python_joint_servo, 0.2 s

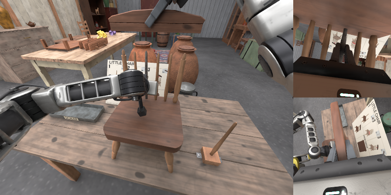R joints 103 4 -44 49 -88 100 -30, 529 30 1091, 8 64 -77, 99 -12 0, 22. L joints 75 28 -77 114 -151 87 73, 530 45 845, 80 -10 -59, 12 99 0, 14. Torso joints 227. Base. Head 5 38. Camera 126 8 1112, 78 7 -62, 9 -100 0
right.servo_j([1.797, 0.072, -0.771, 0.856, -1.535, 1.748, -0.518])
right.gripper.move(0.022)
left.servo_j([1.318, 0.488, -1.335, 1.998, -2.638, 1.510, 1.280])
left.gripper.move(0.014)
torso.move(0.227)
base.move(0.000, 0.000, 0.000)
head.move(0.088, 0.663)

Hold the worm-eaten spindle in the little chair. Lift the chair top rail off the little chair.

right.servo_j([1.797, 0.073, -0.771, 0.858, -1.535, 1.748, -0.517])
right.gripper.move(0.000)
left.servo_j([1.355, 0.484, -1.302, 2.011, -2.589, 1.550, 1.262])
left.gripper.move(0.000)
head.move(0.090, 0.662)
